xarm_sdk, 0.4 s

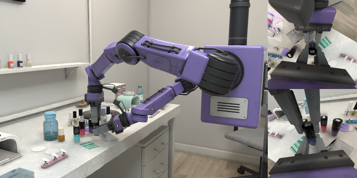R 621 42 48, 84 39 -38, 42 -91 0, 27. L 622 43 103, 0 0 -100, -27 96 0, 27. Camera -66 995 423, 46 -88 -16, -89 -46 0
right.set_servo_cartesian([620.6, 42.5, 48.3, 179.8, -67.9, 25.0])
right.set_gripper_position(244)
left.set_servo_cartesian([622.3, 43.4, 103.1, 179.8, -0.1, -164.3])
left.set_gripper_position(248)

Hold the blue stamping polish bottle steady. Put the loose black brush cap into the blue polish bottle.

right.set_servo_cartesian([620.8, 42.4, 48.6, 179.8, -67.9, 25.0])
right.set_gripper_position(191)
left.set_servo_cartesian([622.4, 43.6, 98.7, 179.9, -0.1, -164.2])
left.set_gripper_position(194)
